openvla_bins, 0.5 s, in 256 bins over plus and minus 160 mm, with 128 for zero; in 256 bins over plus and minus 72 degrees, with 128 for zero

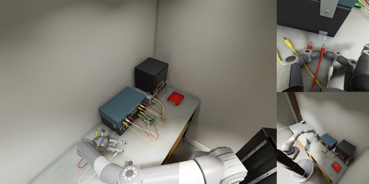R -216 377 1088, 39 14 91, 87 26 -41, 14, tips 0 -20 158, 30 125 157, 0 17 160, -30 125 157. Base. Camera 1017, -1 -75 -67

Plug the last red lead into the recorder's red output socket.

128 128 128 128 128 128 1 128 130 128 128 128 128 128 123 128 128 128 128 128 128 128
